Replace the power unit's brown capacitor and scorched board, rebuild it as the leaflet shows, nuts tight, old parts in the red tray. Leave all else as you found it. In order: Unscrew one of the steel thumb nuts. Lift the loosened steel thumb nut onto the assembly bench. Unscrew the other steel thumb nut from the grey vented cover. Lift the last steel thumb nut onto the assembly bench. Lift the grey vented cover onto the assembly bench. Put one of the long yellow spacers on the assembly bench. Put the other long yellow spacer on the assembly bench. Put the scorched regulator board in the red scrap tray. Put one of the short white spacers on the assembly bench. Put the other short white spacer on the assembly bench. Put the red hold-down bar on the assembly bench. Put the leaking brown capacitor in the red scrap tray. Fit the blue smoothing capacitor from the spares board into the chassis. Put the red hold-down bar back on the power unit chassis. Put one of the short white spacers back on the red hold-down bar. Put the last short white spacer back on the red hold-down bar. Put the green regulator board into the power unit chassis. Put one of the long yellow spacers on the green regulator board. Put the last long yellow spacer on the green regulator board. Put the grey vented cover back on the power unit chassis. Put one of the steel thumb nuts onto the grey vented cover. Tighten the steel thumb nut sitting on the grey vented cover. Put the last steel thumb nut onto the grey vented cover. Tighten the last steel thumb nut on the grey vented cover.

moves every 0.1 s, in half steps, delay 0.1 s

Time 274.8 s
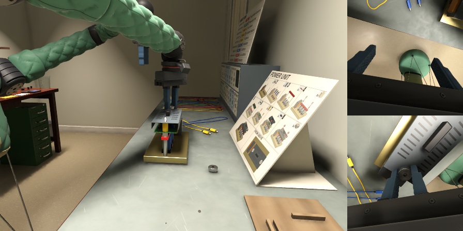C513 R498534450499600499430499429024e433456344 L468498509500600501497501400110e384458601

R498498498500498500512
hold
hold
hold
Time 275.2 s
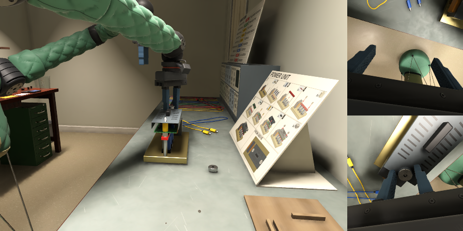C513 R499535450499600499430499428036e433457344 L468498509500600501497501400110e384458601

hold
hold
R496476499
R498454498500494500500
R501424492502472498500e495488503
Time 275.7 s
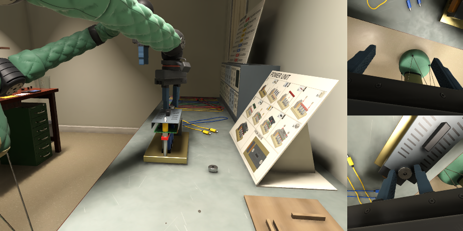C513 R498532450499600499431499428036e432456344 L468498509500600501497501400110e384458601

R507406481502448500500e494490497
R518404462500434500500
R531418444500432500500
R544440424500432500500
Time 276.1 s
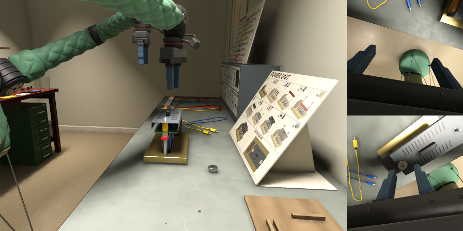C513 R501514445500600500463500407036e430452341 L468497509500600501497501400110e384458601

R551464413500432500500
R554484409500432500500
R556494405502430500500
R557498403500430500500
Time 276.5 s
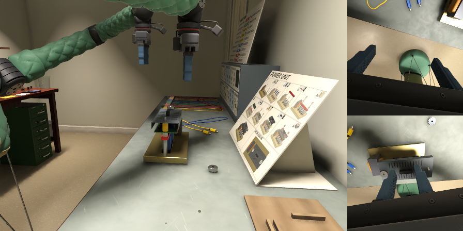C513 R513507427500600500511500401036e429457332 L468498508500600501497501400110e384458601

R553506405500432500500e509538481
R550520410500432500500e509540483
R544542420500432500500
R536570437500432498500
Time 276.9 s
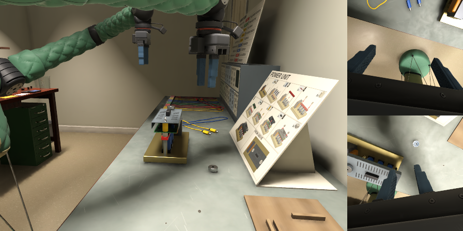C513 R524511407499600500558501419036e429464324 L468498509500600501497501400110e384458602

R522588461500434498500
R511600479500432500500
R503604490500432500500
R498608498500430500500e516564500
